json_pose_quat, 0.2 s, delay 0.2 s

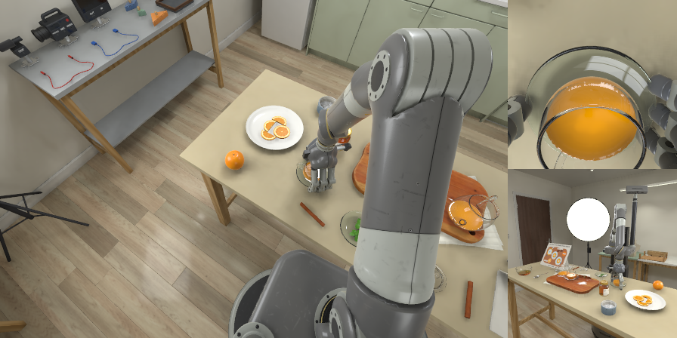R 509 197 24, -2 -1 -100, -79 -61 2, 120, tips 0 -74 176, 30 63 178, 0 69 178, -30 64 178. Base. Head 28 60. Camera 0 188 827, 45 24 -86, 47 -88 0
{"arm": {"position": [0.509, 0.197, 0.024], "rotation": [0.009, 0.898, -0.440, -0.005], "gripper": 0.120, "thumb": [0.000, -0.074, 0.176], "index": [0.030, 0.063, 0.178], "middle": [0.000, 0.069, 0.178], "ring": [-0.030, 0.064, 0.178]}, "base": [0.000, 0.000, 0.000], "head": [0.486, 1.041]}

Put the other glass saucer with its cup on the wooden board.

{"arm": {"position": [0.509, 0.198, 0.031], "gripper": 0.104, "thumb": [0.000, -0.057, 0.177], "index": [0.030, 0.051, 0.178], "middle": [0.000, 0.055, 0.179], "ring": [-0.030, 0.052, 0.178]}, "head": [0.483, 1.040]}
